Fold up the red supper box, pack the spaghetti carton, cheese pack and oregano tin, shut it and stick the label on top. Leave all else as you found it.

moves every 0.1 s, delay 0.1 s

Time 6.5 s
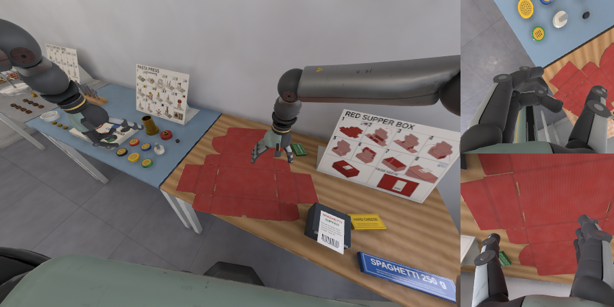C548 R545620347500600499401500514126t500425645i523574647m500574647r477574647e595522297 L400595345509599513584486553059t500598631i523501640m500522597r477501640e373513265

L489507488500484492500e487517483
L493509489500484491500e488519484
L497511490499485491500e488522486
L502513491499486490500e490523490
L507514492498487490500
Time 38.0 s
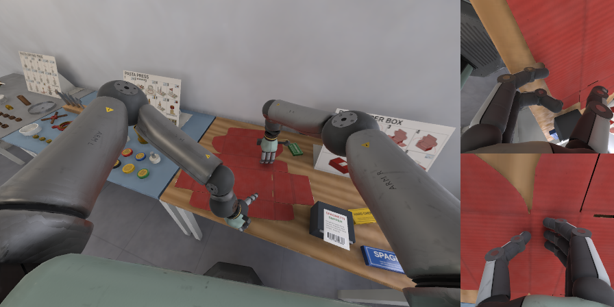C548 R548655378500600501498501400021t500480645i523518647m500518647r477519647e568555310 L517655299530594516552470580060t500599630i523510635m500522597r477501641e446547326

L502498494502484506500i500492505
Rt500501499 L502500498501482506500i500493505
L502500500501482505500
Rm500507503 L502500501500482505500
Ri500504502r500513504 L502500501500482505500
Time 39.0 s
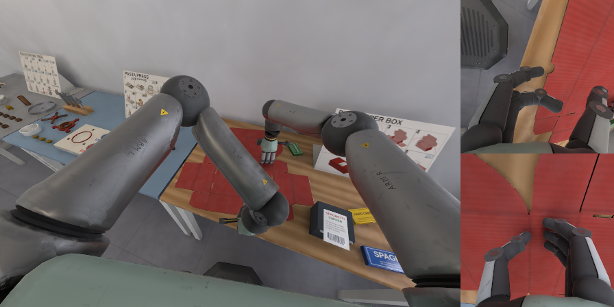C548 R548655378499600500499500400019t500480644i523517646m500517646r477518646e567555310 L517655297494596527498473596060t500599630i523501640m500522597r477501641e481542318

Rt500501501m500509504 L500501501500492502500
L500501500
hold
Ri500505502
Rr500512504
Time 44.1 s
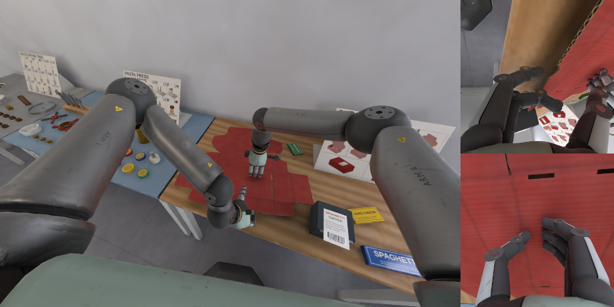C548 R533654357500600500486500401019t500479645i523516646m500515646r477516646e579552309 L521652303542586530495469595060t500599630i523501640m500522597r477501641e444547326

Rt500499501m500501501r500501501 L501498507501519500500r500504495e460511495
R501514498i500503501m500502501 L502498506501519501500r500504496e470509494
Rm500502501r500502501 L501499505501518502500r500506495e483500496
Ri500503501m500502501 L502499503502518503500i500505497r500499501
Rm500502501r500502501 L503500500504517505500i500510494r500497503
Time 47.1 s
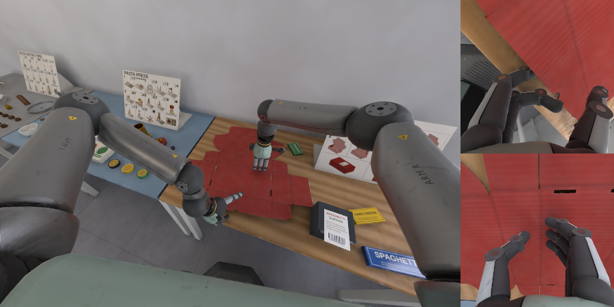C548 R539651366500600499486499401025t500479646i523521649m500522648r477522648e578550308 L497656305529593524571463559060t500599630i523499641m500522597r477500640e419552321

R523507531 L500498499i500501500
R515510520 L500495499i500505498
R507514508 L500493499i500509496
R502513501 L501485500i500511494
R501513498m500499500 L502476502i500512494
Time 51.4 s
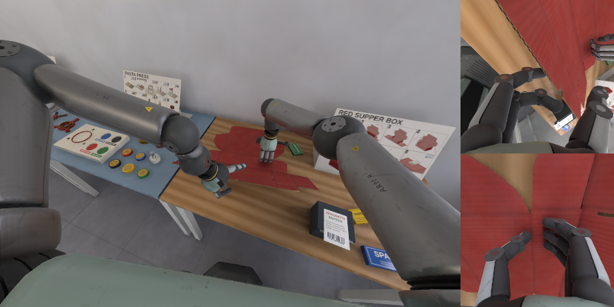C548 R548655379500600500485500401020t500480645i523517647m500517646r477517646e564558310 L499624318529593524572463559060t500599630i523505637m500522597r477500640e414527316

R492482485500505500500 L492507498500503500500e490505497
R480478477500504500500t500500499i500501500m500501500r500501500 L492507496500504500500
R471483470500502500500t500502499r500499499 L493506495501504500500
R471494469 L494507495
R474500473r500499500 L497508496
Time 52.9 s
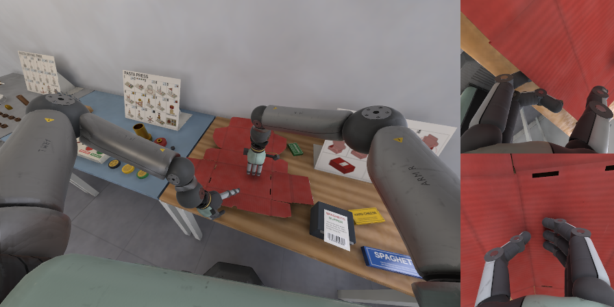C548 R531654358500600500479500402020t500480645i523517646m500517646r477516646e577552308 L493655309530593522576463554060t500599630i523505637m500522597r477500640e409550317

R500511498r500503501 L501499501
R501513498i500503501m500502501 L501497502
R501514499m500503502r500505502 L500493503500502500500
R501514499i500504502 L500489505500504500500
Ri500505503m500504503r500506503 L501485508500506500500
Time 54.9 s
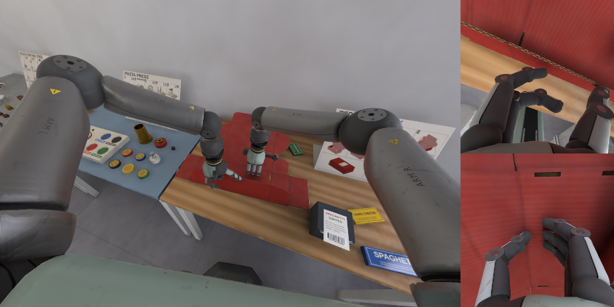C548 R531655360500600500479500402017t500481645i523517647m500516647r477517647e576553309 L489645334499600499599501511062t500601628i523506637m500522597r477500640e427534322

Rm500513503 L502507493499486513500t500488510
Rt500499500m500514503r500515503 L502513493498485511500t500485512
Ri500511503 L503517495498486508500t500487510
Rt500498500m500514503 L502521497498487507500t500491507e522515504
Rr500513503 L501524499497488507500t500496504e525516503
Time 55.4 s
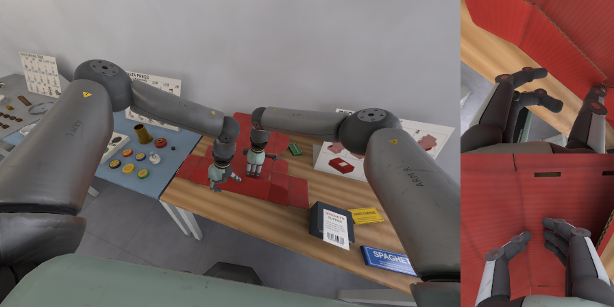C548 R531655360500600501479500402019t500481645i523517647m500517647r477519647e576553309 L491648332487599496593513534059t500598631i523506637m500522597r477500640e440537325

Ri500512503r500512503 L500525500496490508500t500499501e526518503
L499523503495492510500t500502498e530518503
Lt500503497e532517504
Rt500501500
Lt500495504
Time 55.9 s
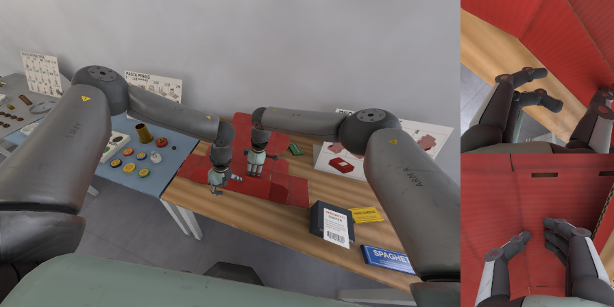C548 R532655361500600500479500402022t500479645i523518647m500519647r477519647e577554310 L492652331492600497591508542065t500605625i523506637m500522597r477500640e437540326

Rr500511504 L502509506494497512500t500488511
L502503504494498512500
L500496500495498511500t500487511
Rm500511503r500510503 L498490495496499508500t500482513
Rm500510503r500509503 L495487488497500506500t500483512
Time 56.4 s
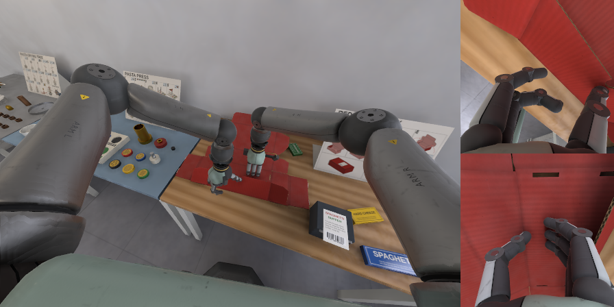C548 R531655360499600499479499402022t500481645i523520647m500520647r477521647e576554309 L491649329490599496591510541059t500598631i523506637m500522597r477500640e437538325

Rm500509503r500507503 L493487482498500503500t500490508
Ri500508502m500508502 L490491476499500501500t500499501
Rm500507502r500506502 L488496473500499499500t500508495e487494496
Ri500507502 L487501472501499497500t500516487e482499496
Rr500505502 L487504473501500497500
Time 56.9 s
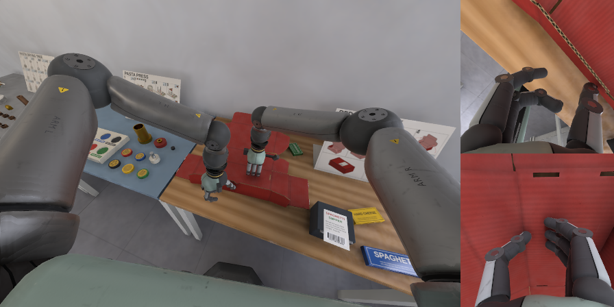C548 R531654359499600499479499402022t500481645i523520647m500520647r477521647e577553309 L486643318491600496591510540051t500590637i523506637m500522597r477500640e432533323

Rm500506502 L489504480501500497500t500507494
Ri500506502r500504502 L494503487t500501499
L498502494t500499501
Rm500505503r500503503 L500501498500500500500
Lt500499501
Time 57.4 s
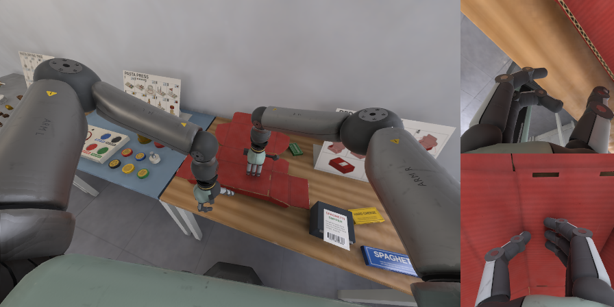C548 R531655359499600500479500402022t500480645i523519647m500520647r477520647e577553309 L482645310495600498591506540061t500600629i523506637m500522597r477500640e425535322

Ri500506502 Lt500499501
Ri500505502m500506502r500503502
Rm500506502
Lt500499501
Ri500504502 L500500500
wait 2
Ri500503502r500503502 L500500503500501500500
R501514497500501499500 L500499508500502501500
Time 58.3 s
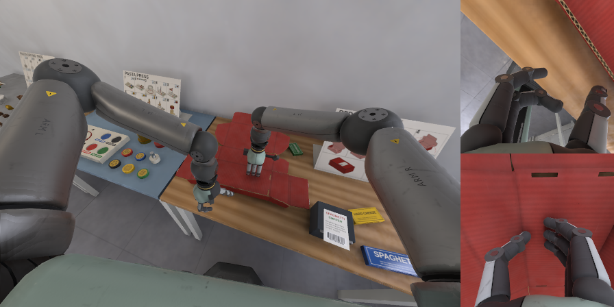C548 R531655359499600499479499402021t500480645i523519647m500518647r477519647e577553309 L482645310495600498592505540059t500598631i523506637m500522597r477500640e425535322

R501514498500502499500t500501500 L500497514499504501500
R501514499501503499500 L501496519499506502500
R501514500501503499500m500505501r500502501 L503496522499505502500t500501499
R501514501501503500500i500502501 L506496524500505502500
L508497525500505503500
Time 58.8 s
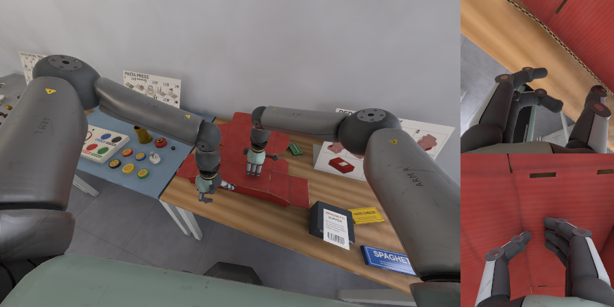C548 R531655360499600499475499403021t500481645i523519647m500519647r477520647e576554309 L483643319492600497594508532058t500597631i523506637m500522597r477500640e426534322

R501514500501501499500r500499501 L509498525499505504500
Rt500499500m500503501 L509500525499506503500t500501499
Ri500501501m500502501r500498501 L508503523500506503500t500501500e520497502
Rt500498501i500500501r500497501 L507506520500504503500t500500501
L507509516500501502500t500499501
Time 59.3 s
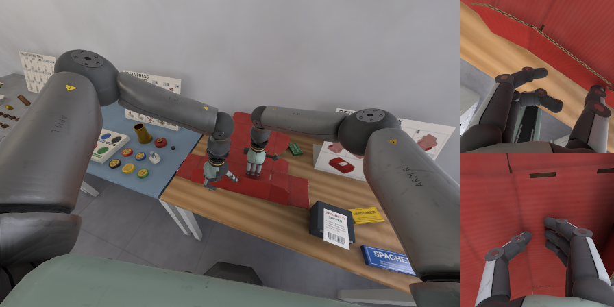C548 R532654360499600499475498403021t500481644i523520647m500520647r477521647e576553309 L487643332486599497597515520057t500596632i523506637m500522597r477500640e436532323

Ri500500501m500501501r500496501 L505516510499495503500
Rt500498501 L504521504499490503500t500501499
Ri500500501r500495500 L504523500499488503500t500504497
Ri500500501 L505527501499487505500t500506495
Rm500502501 L506528503498489508500t500506494
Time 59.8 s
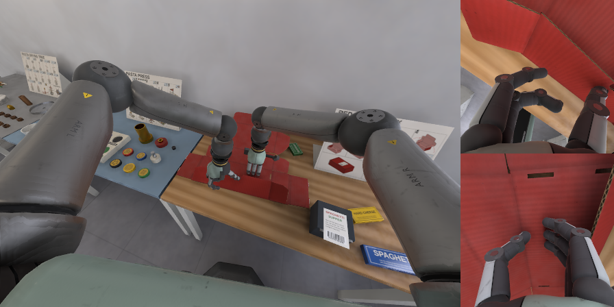C548 R533655361500600500474500403021t500479645i523517647m500518647r477517647e577554311 L489649336488599496594513530062t500601628i523506637m500522597r477500640e440537326

L505525504496491510500t500504497
Rt500502500i500504501 L504521505t500499501
Rt500503500r500503501 L504518506t500492508
Rt500504500i500506502m500505502r500504502 L504516506494496513500t500484515
Rt500505500r500505502 L503516506t500483515
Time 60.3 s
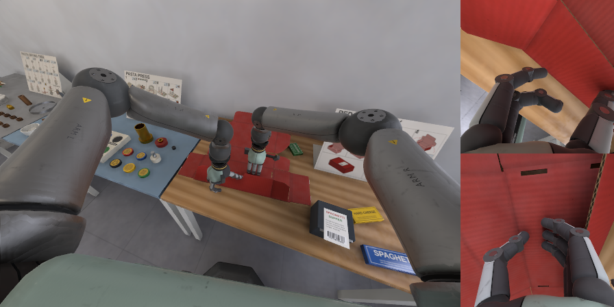C548 R533655362501600502473502404022t500477645i523515646m500516646r477514646e577554311 L490652335493600498593508537067t500607623i523506637m500522597r477500640e437540326

Rm500506502r500506502 Lt500482515
Rt500506499i500507501r500507501 L500514504t500481515
Rt500506499m500506502 L499511503492497515500t500482514
Rt500507499m500506502r500507502 L498503502493497514500t500483513
Ri500506502r500506502 L499495501494498511500t500485511
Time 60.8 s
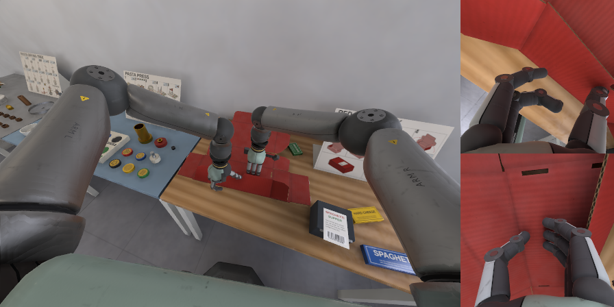C548 R532655362501600502474502404022t500479645i523518646m500518646r477517646e577554310 L491650335493600498593507536059t500599630i523506637m500522597r477500640e436539325

Rt500506499r500506502 L496490498495499510500t500491507
L493486493497499507500t500500501
L491487484499499503500t500508493
L489491477500499500500t500513489
Ri500503502m500502502 L486497472500499498500t500513488
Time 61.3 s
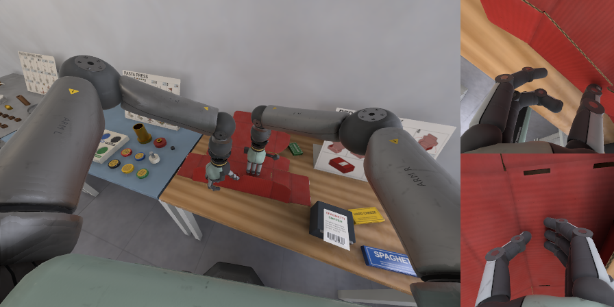C548 R532654361500600501474501404021t500481645i523519647m500520647r477518646e576553309 L488643329489599496593511535056t500595634i523506637m500522597r477500640e435535323

Rt500504499 L485502471501499497500t500511489e478500496
L486505476501499497500e481500496
Ri500503501 L489505482500500498500t500502498e485502497
Rt500503499m500503502 L494503490500500499500t500496504
Rt500502499 Lt500493507
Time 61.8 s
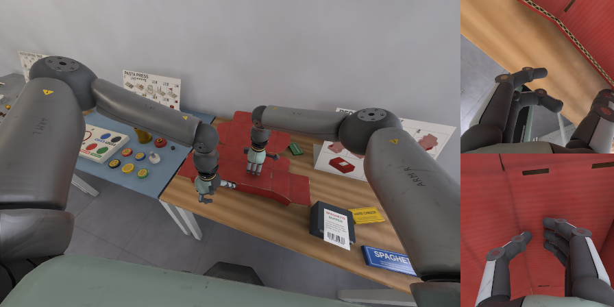C548 R532654360500600500474500404019t500482645i523518646m500518646r477517646e576553309 L482644317495600498593506536067t500606623i523506637m500522597r477500640e424534321

hold
Ri500504502 Lt500495504
R498513496t500501500r500507503 Lt500497503
R498511496t500499500
R498508497r500508503 L500499501
R500503499t500499501i500506502m500505503r500509503 L501498503
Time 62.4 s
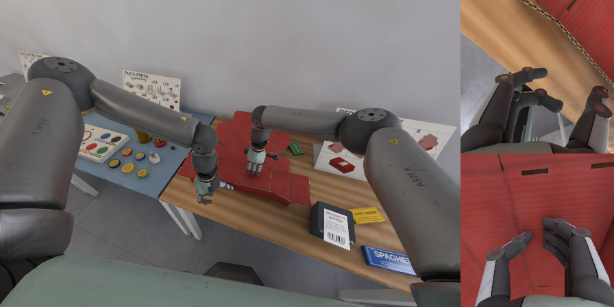C548 R532654360500600500474500403017t500483644i523517646m500517646r477516646e576553309 L482645317495600498593506536059t500599630i523506637m500522597r477500640e423534321

R502499501t500498501 L501497504500501501500
R506500505r500508502 L500497504
R509504508501499500500i500499500 L501497505
R508510506i500497499r500501500 L502496509499501501500
R505517502i500496498m500498499r500498499 L503496514499503502500
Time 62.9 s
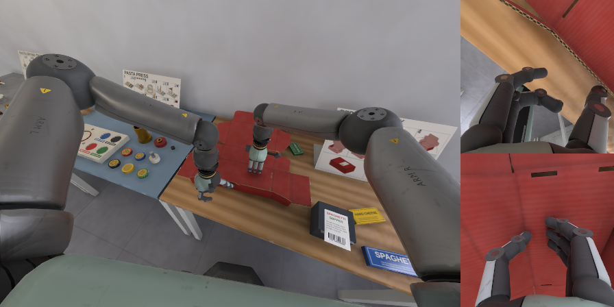C548 R534654363499600499475499403025t500481645i523521648m500523649r477526649e576553308 L482643319493600498594507535059t500598631i523506637m500522597r477500640e424533321

R504520500i500497499m500496499r500496499 L505496521499503503500
R504521501m500495500r500495500 L506497526499504503500
Rr500494500 L506499527499504503500
R504521501m500494500r500492500 L506501526499504503500
R504521501501500498500m500493500r500491500 L506503523499503503500
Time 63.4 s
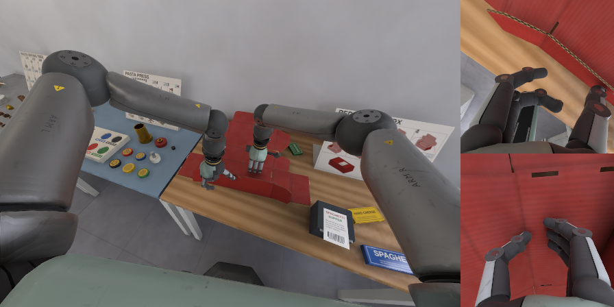C548 R534655364498600499475498403025t500481645i523519647m500523647r477525647e575554310 L484641332488599496595513527058t500597632i523506637m500522597r477500640e431532323

Rt500499501m500492500r500490500 L505505520500501504500
Rm500491500r500488499 L505510516500498504500
Ri500499500m500490500r500487499 L505516511499495503500
Rm500489499r500486499 L504520506499492503500
Rm500489499r500486498 L503523503499491504500
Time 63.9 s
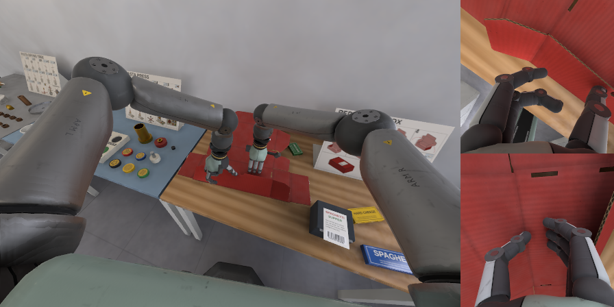C548 R534654364498600499475498403024t500480645i523518647m500522647r477522647e575554310 L486646340483598495594518528060t500599630i523506637m500522597r477500640e440536326

Rm500488499r500489498 L504527503499491505500
Rm500488499r500499499 L505529505497491507500t500496503
Ri500501500m500488499r500505500 L505527506495492509500t500493506
Rr500507501 L504524506t500489510
Rt500503500 L502522506493495513500t500485512
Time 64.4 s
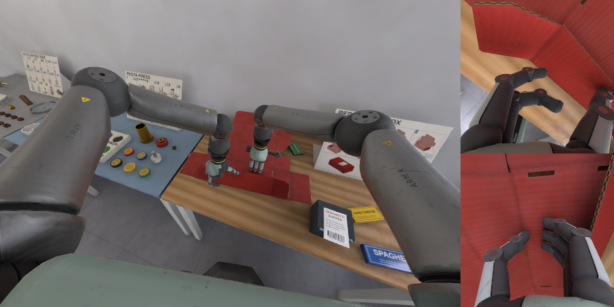C548 R536655366501600502474502403016t500478645i523517646m500512646r477513646e576555312 L488651341491600497592509538065t500604625i523506637m500522597r477500640e437540327

Rm500499500r500505501 L501520505t500483514
Rt500503501i500502502m500503501r500506502 L499516502493497515500t500481515
Ri500503502m500505501r500507502 L497513500493498515500t500482514
Rm500506501 L496505498492499513500
Rt500503501m500507502r500507503 L495495495494500511500t500484512e524492501
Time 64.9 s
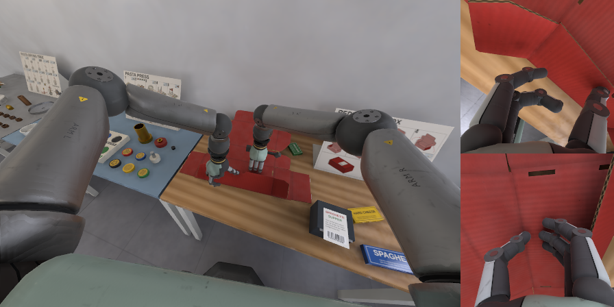C548 R535655366501600502474503403013t500480645i523518645m500510645r477515645e575554310 L489650340492600498592508538060t500600629i523506637m500522597r477500640e435540326

Ri500502503m500507502r500507503 L494489490495501509500t500489509
Rm500508502 L494485486497501505500t500497503
Rm500508502 L493487480499500502500t500508494
Ri500500502m500508501r500507502 L492492475500500500500t500513489
Rt500500501m500508502r500507503 L490498470500500498500t500513489
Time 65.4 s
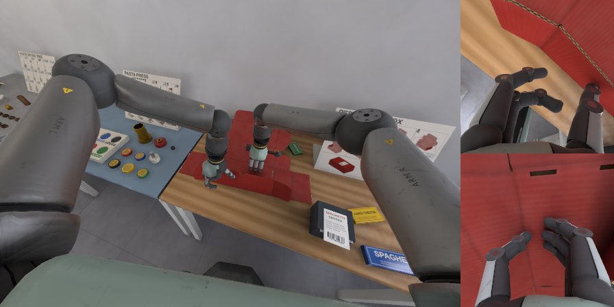C548 R535654365501600501474501403016t500481645i523519646m500515646r477517646e575554310 L485643331489599496593512536054t500593635i523506637m500522597r477500640e433534323

L490503470501499496500t500512488
Ri500500503m500507502r500508503 L491506474501499496500t500505495
L494506481501500497500t500498502
Rt500500501r500509503 L497503490t500495505
Lt500495505
